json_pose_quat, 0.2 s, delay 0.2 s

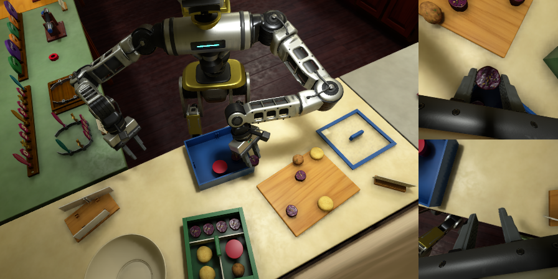R 389 -276 158, 22 26 -94, 77 -64 0, 36. L 416 135 102, 28 28 -92, 71 -70 0, 39. Base. Camera 854 44 940, -54 -7 -84, 1 100 -9
{"right": {"position": [0.389, -0.276, 0.158], "rotation": [0.073, -0.892, -0.418, -0.158], "gripper": 0.036}, "left": {"position": [0.416, 0.135, 0.102], "rotation": [0.078, -0.903, -0.379, -0.188], "gripper": 0.039}, "base": [0.000, 0.000, 0.000]}

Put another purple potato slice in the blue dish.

{"left": {"position": [0.398, 0.091, 0.088], "rotation": [0.074, -0.910, -0.361, -0.189], "gripper": 0.033}}
